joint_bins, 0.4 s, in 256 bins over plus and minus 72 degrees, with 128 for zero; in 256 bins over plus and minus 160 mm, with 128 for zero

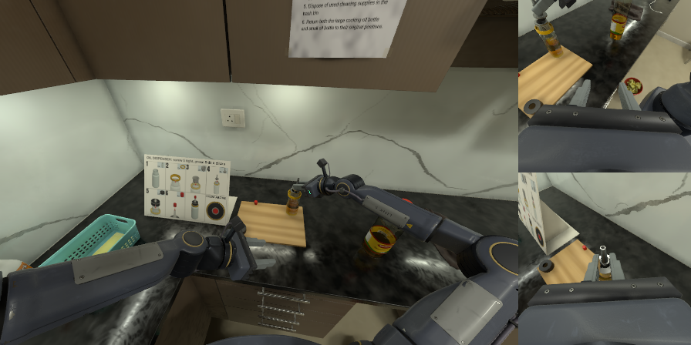R joints 56 50 78 96 122 -30 -11, 615 -192 198, 67 52 -53, 62 -79 0, 18. L joints -13 1 16 136 61 20 84, 317 -32 210, 29 -76 -58, -93 -37 2, 52. Torso joints 510. Base. Camera 60 -4 679, 80 -3 -59, -4 -100 0

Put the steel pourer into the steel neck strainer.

126 129 126 127 127 129 129 32 128 128 128 128 128 128 128 121 128 128 128 128
